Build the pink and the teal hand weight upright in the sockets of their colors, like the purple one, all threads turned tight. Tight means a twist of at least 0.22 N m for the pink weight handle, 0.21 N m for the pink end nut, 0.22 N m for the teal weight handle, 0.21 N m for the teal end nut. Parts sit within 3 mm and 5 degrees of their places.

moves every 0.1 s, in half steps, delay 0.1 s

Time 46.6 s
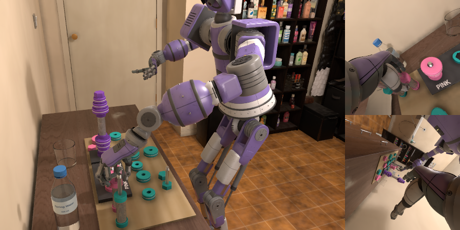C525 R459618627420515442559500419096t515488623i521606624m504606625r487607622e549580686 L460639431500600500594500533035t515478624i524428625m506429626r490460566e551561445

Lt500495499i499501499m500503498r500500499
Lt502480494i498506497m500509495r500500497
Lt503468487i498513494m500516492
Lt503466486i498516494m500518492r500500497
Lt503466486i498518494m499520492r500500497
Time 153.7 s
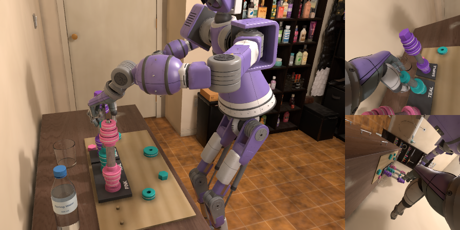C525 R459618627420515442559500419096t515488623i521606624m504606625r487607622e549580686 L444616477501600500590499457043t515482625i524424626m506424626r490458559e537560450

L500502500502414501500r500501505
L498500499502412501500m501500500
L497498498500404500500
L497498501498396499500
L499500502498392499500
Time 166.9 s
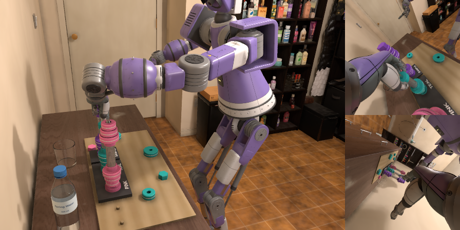C525 R459618627420515442559500419096t515488623i521606624m504606625r487607622e548580686 L443616478500600499521499402030t513476624i524433625m506431625r490457556e517566464

L503500499502400501500t501501500i500497500m500498500
L502500501502408501500t501502500i500498500m500497500
L499500502502412501500t501507500i499493500m500493500r500501504
L499500502502414501500t500506500r500502506
L502500501502416501500t500504500r500503507
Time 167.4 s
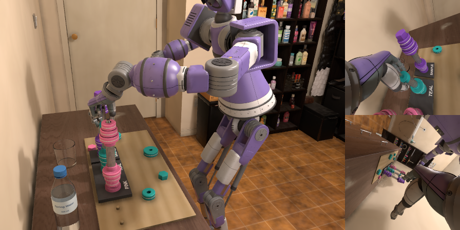C525 R459618627420515442559500419096t515488623i521606624m504606625r487607622e548580686 L443616478501600499589499453039t515480625i524428625m506426626r490458557e536564451

L502500501500414500500t500501500r500501505
L500500500500410500500r500500504
L497498501500406500500
L497500501500396500500e447502529
L498500499500392500500r500500501
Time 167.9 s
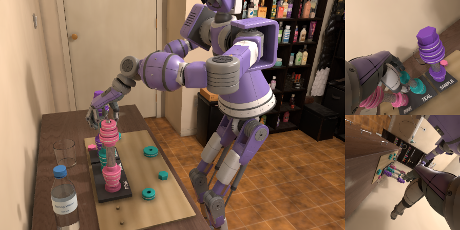C525 R459618627420515442559500419096t515488623i521606624m504606625r487607622e548580686 L444616478501600500594499533047t515484625i524423625m506422626r490460565e534562452

L497498498498392499500
L498500499498392499500e423508562
L500502500498390499500t500499500m500501500
L502502501499392497500t500493500i500506500m500507500e427502574
L503504502501394496500t500488500i500511500m500512500e431478579
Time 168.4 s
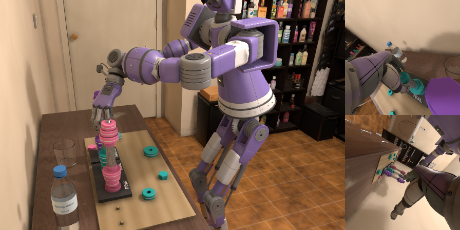C525 R459618627420515442559500419096t515488623i521606624m504606625r487607622e548580686 L443616478499600500522500598046t515484625i524423625m506422626r490460566e515564465

L502498501499428497500t500488500i500511500m500513500e452464557
L499496502498488499500t500489500i500511500
L500500500500544500500t502496499i500500499m500502498e520482470
L501500498500582500500t502490497i499501499m499504497r500500497
L503502499500602500500t501484495i499504498m499506496
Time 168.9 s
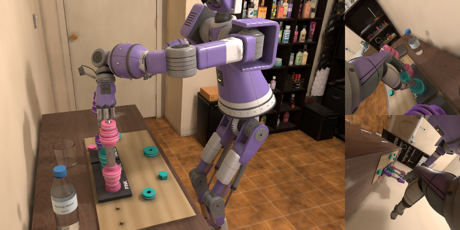C525 R459618627420515442559500419096t515488623i521606624m504606625r487607622e548580686 L443616478500600500486500599030t515477626i524432626m507432627r490460566e508559473

L502500501500608500500t500486496r500500497
L500498500500606500500t500485496i499508498m500509497r500500497
L500498500502608501500r500500497
L500498500503604499500t499486496r500500497e570494453
L500498500502608501500
